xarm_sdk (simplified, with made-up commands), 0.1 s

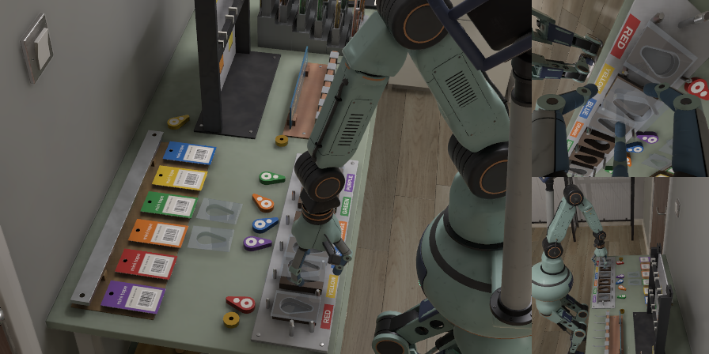R 269 121 862, 0 0 -100, 100 0 0, 75, tips 0 -45 147, 40 23 147, -40 23 147. Base. Camera 163 1198 2121, 14 -72 -68, -98 -18 0
arm.set_servo_cartesian([269.5, 120.9, 862.3, -179.8, 0.0, 90.0])
arm.set_gripper_position(448)
arm.move_thumb(0.0, -44.7, 146.7)
arm.move_index(39.7, 22.8, 146.9)
arm.move_middle(-39.8, 22.7, 146.8)
base.move(0.0, 0.0, 0.0)

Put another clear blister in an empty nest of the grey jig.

arm.set_servo_cartesian([269.8, 121.0, 862.4, -179.8, 0.0, 90.0])
arm.set_gripper_position(435)
arm.move_thumb(0.0, -44.5, 146.7)
arm.move_index(38.3, 22.4, 146.8)
arm.move_middle(-38.3, 22.3, 146.8)
